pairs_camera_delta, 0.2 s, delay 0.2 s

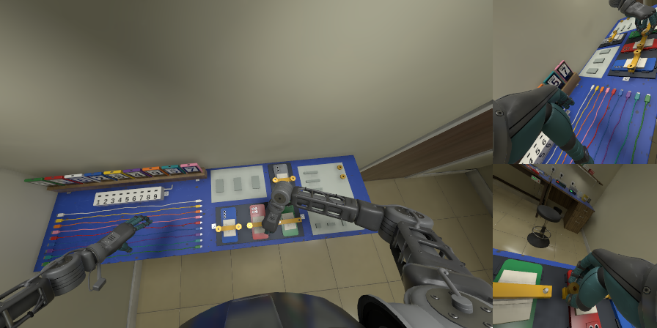R 112 277 765, 0 37 93, -36 87 -34, 20, tips 15 28 124, 24 62 125, 6 64 125, -10 43 56. L -423 283 650, 0 37 93, -44 84 -33, 96, tips 15 12 123, 21 -106 124, 4 -106 125, -13 -107 122. Base. Head -9 69. Camera 864, 0 -36 -93

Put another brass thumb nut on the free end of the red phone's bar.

R: position x=-2 y=+1 z=+3 rotation rx=+0.0 ry=+4.1 rz=+10.7 grip=-15 thumb thumb_x=+1 thumb_y=+15 thumb_z=-4 index index_x=-1 index_y=-6 index_z=-2 middle middle_x=+0 middle_y=-7 middle_z=-2 ring ring_x=+0 ring_y=-1 ring_z=+0 | base forward=+0 left=+0 turn_left=+0.0 | head pan=-0.1 tilt=+0.0
